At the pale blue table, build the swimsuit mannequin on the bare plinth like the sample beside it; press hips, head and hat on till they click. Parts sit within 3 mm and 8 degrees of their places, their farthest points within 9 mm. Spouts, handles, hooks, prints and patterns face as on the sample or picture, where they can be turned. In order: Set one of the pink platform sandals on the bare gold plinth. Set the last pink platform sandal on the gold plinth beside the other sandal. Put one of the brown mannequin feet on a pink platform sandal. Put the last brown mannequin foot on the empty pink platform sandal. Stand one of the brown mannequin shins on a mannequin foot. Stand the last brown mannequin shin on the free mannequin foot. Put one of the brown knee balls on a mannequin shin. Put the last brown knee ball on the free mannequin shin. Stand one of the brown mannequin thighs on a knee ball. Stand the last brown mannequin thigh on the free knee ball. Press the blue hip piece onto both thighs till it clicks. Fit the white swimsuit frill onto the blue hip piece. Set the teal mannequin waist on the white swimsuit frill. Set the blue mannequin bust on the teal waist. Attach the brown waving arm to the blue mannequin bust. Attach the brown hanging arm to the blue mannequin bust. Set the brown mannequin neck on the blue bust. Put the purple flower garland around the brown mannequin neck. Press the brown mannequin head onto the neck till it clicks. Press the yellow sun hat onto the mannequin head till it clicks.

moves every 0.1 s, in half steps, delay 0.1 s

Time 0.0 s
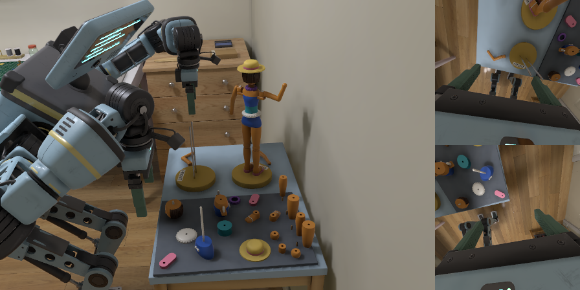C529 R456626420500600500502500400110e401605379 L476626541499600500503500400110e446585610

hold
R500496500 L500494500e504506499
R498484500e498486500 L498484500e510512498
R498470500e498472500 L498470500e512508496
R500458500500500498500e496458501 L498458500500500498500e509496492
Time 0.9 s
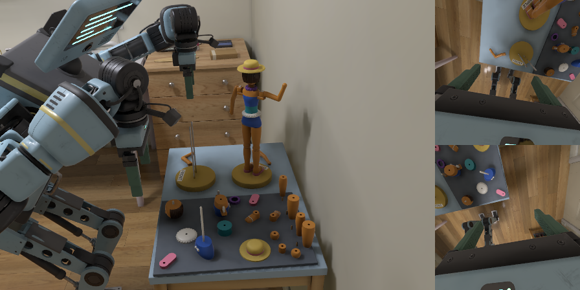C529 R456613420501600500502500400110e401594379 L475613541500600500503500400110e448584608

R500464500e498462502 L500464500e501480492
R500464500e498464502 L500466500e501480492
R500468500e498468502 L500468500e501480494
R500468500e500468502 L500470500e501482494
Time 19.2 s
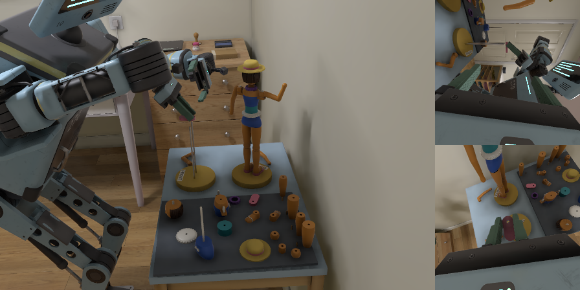C529 R476628524563577493489500401023e459565456 L476625583484507402479402497110e410626655

hold
hold
R500504498500502498500
R500510498499504496500
R500514500
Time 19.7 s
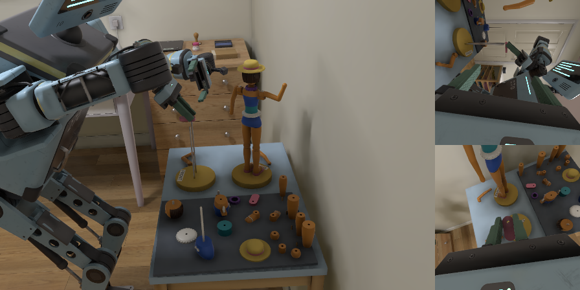C529 R476629524563577492488500401023e459565456 L476625582484507402479402497110e410626655

R500514500
R500520500
R500534500
R500550500
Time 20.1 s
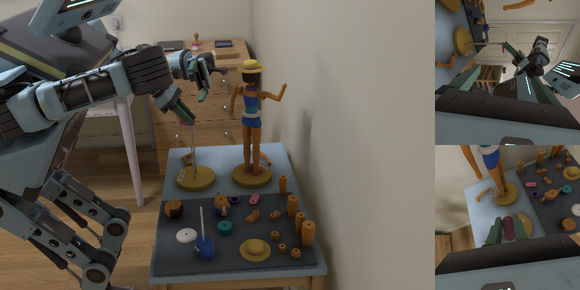C529 R476633524564576492487500401023e459567458 L475625582484507402479402497110e410626655

R500564500e508530511
R500570498
R500570498
R500572500
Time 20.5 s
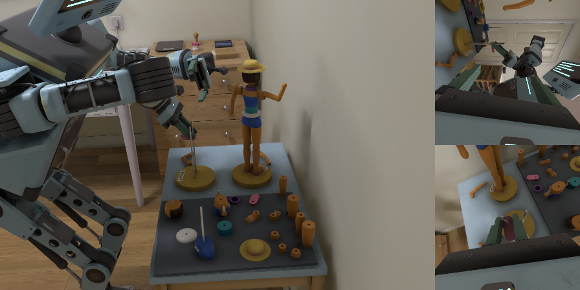C529 R476647524564576492487500401023e461574460 L475625583484507402478402497110e410626655

R502572500e505544515
R500572498e503542516
R500570498e502544512
R500570498e500548512
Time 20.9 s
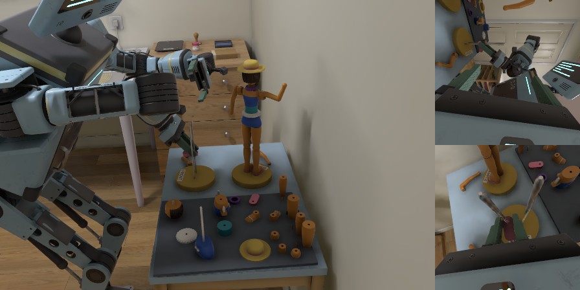C529 R476662524564576492487500401023e462584463 L476625583484507402478402497110e410626655

R500568498e500544510
R500554498e498534512
R500538498
R500524498
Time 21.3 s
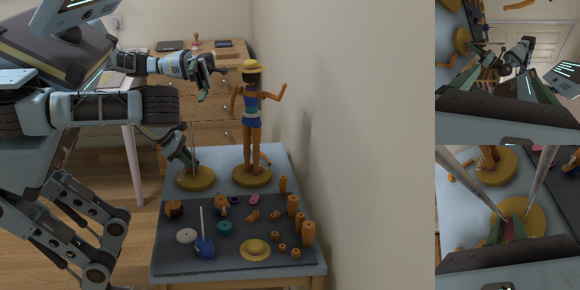C529 R476675524564576492488500401023e462593466 L476625583484507402479402497110e410626655

R500518498
hold
hold
hold
